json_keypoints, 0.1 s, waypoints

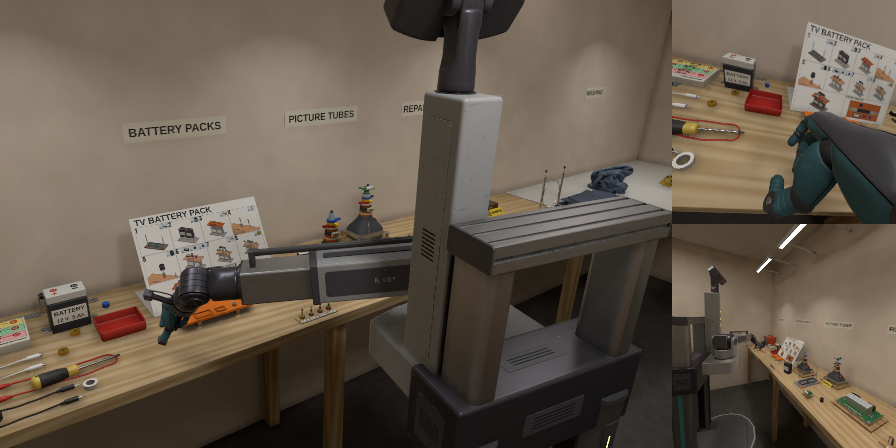R 394 643 897, 6 38 -92, 99 -15 0, 25, tips 16 18 107, 16 79 105, 6 37 87, -8 31 78, -18 32 70. Base. Camera -748 727 1603, 84 -41 -35, -43 -90 2
{"arm": {"points": [387.2, 597.6, 1008.2, 371.8, 646.8, 897.5, 416.3, 639.9, 897.4], "thumb": [16.5, 17.5, 106.6], "index": [16.3, 78.7, 105.2], "middle": [6.0, 36.5, 87.1], "ring": [-8.2, 30.9, 77.9], "little": [-18.4, 32.5, 70.3]}, "base": [0.0, 0.0, 0.000]}

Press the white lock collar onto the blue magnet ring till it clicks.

{"arm": {"points": [381.7, 603.7, 1005.5, 366.0, 653.0, 895.0, 410.3, 646.2, 894.7], "thumb": [16.4, 18.1, 106.2], "index": [15.9, 78.8, 105.2], "middle": [6.0, 36.7, 87.2], "ring": [-8.2, 30.8, 77.5], "little": [-18.2, 32.7, 70.8]}, "base": [-0.1, 0.0, 0.000]}
